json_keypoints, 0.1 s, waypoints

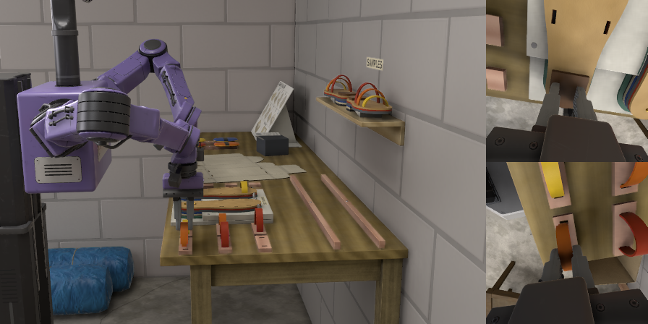R 339 -204 62, 0 0 -100, 100 -2 0, 17. L 352 162 60, 1 0 -100, -2 -100 0, 22. Base. Camera 358 -1601 520, 9 97 -21, 100 -9 0
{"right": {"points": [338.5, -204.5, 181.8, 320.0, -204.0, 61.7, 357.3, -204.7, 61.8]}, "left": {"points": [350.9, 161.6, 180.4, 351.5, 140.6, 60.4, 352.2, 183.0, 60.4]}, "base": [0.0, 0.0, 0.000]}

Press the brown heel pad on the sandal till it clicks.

{"right": {"points": [342.7, -203.8, 181.4, 332.4, -203.8, 61.5, 352.7, -204.0, 61.4]}, "left": {"points": [351.8, 161.9, 163.0, 351.6, 140.7, 43.0, 352.2, 183.1, 43.0]}, "base": [-0.5, 0.0, -0.001]}
